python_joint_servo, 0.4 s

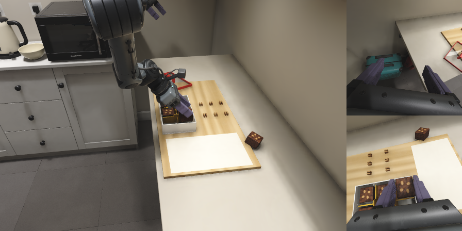R joints -9 67 -71 111 47 -43 -112, 278 -390 108, 63 -22 -74, -34 -94 -1, 43. L joints 21 66 -42 84 -36 14 -136, 523 386 221, 49 -54 -68, -74 -68 0, 94. Torso joints 651. Base. Camera -89 -1013 626, 36 71 -61, 89 -45 0
right.servo_j([-0.152, 1.165, -1.248, 1.944, 0.828, -0.748, -1.947])
right.gripper.move(0.043)
left.servo_j([0.367, 1.148, -0.741, 1.473, -0.622, 0.238, -2.376])
left.gripper.move(0.094)
torso.move(0.651)
base.move(0.000, 0.000, 0.000)

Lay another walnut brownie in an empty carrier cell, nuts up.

right.servo_j([-0.106, 1.142, -1.283, 1.943, 0.833, -0.779, -1.976])
right.gripper.move(0.042)
left.servo_j([0.367, 1.146, -0.742, 1.470, -0.622, 0.239, -2.378])
torso.move(0.652)
